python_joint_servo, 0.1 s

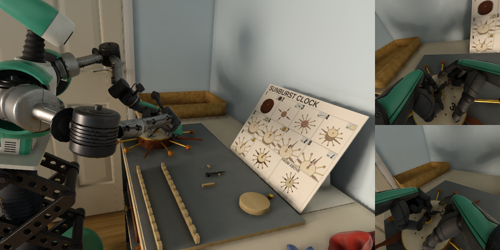R joints 99 54 -99 106 125 -29 11, 501 -18 65, -37 64 -67, 86 51 1, 69, tips 18 -11 122, 16 103 124, 7 43 74, -9 40 66, -21 40 60. L joints 119 30 -110 126 51 -82 142, 487 3 66, 21 -34 -92, -85 -52 -1, 0, tips 18 -35 106, 18 -57 108, 7 -44 65, -10 -40 58, -22 -40 53. Torso joints 163. Base. Camera 291 -984 457, 30 89 -34, 95 -30 3
right.servo_j([1.721, 0.948, -1.724, 1.849, 2.186, -0.506, 0.190])
right.gripper.move(0.069)
right.move_thumb(0.018, -0.011, 0.122)
right.move_index(0.016, 0.103, 0.124)
right.move_middle(0.007, 0.043, 0.074)
right.move_ring(-0.009, 0.040, 0.066)
right.move_little(-0.021, 0.040, 0.060)
left.servo_j([2.072, 0.520, -1.912, 2.194, 0.885, -1.428, 2.485])
left.gripper.move(0.000)
left.move_thumb(0.018, -0.035, 0.106)
left.move_index(0.018, -0.057, 0.108)
left.move_middle(0.007, -0.044, 0.065)
left.move_ring(-0.010, -0.040, 0.058)
left.move_little(-0.022, -0.040, 0.053)
torso.move(0.163)
base.move(0.000, 0.000, 0.000)

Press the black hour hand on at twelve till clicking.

right.servo_j([1.715, 0.938, -1.731, 1.837, 2.186, -0.517, 0.188])
right.gripper.move(0.054)
right.move_thumb(0.015, -0.008, 0.123)
right.move_index(0.012, 0.091, 0.126)
left.servo_j([2.078, 0.527, -1.907, 2.193, 0.895, -1.426, 2.473])
left.move_thumb(0.021, -0.056, 0.092)
left.move_index(0.024, -0.036, 0.092)
left.move_middle(0.007, -0.044, 0.064)
left.move_ring(-0.010, -0.041, 0.057)
left.move_little(-0.021, -0.041, 0.051)
